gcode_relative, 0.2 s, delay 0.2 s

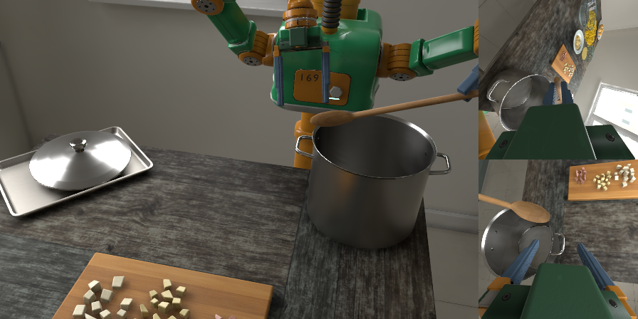R 341 -23 258, 51 16 -84, -1 -98 -20, 80. L 436 251 358, 52 -56 -64, 50 -41 76, 11. Camera 1212 55 720, -79 -19 -58, -23 97 0

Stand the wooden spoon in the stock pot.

T2 G91 G1 X-11.5 Y-0.7 Z-4.6 A7.1 B-3.7 C-6.1 S0.4
